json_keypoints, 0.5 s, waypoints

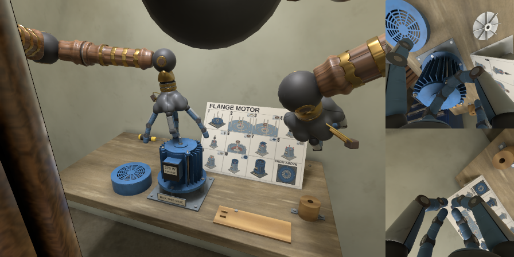R 580 -413 288, 78 -26 -57, 12 95 -27, 19, tips 0 -19 179, 19 0 178, 0 19 178, -20 0 178. L 589 57 189, -3 -11 -99, 94 32 -6, 0, tips 0 6 160, 116 0 177, -7 -5 159, -115 0 177. Base. Camera -138 -316 569, 85 35 -39, 37 -93 -2
{"right": {"points": [486.4, -381.0, 357.0, 577.3, -431.2, 293.8, 582.0, -393.9, 283.1], "thumb": [0.0, -19.3, 178.6], "index": [19.2, -0.2, 178.4], "middle": [0.2, 19.3, 178.3], "ring": [-19.6, -0.5, 178.3]}, "left": {"points": [591.8, 70.5, 308.4, 597.9, 60.5, 188.6, 579.1, 54.1, 189.9], "thumb": [0.0, 6.4, 159.7], "index": [115.5, 0.0, 177.2], "middle": [-6.9, -4.6, 159.1], "ring": [-115.4, -0.1, 177.0]}, "base": [0.0, 0.0, 0.000]}

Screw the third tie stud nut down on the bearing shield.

{"right": {"points": [486.9, -380.2, 357.5, 577.3, -430.5, 293.6, 582.1, -393.1, 283.0], "thumb": [0.0, -19.4, 178.6], "index": [19.3, -0.1, 178.4], "middle": [0.3, 19.7, 178.1], "ring": [-19.2, -0.4, 178.2]}, "left": {"points": [592.2, 70.5, 308.5, 598.3, 60.6, 188.7, 579.5, 54.1, 189.9], "thumb": [0.0, -12.7, 142.0], "index": [115.1, 0.0, 177.4], "middle": [0.0, 22.7, 128.8], "ring": [-115.1, -0.1, 177.2]}, "base": [-0.1, 0.1, 0.000]}
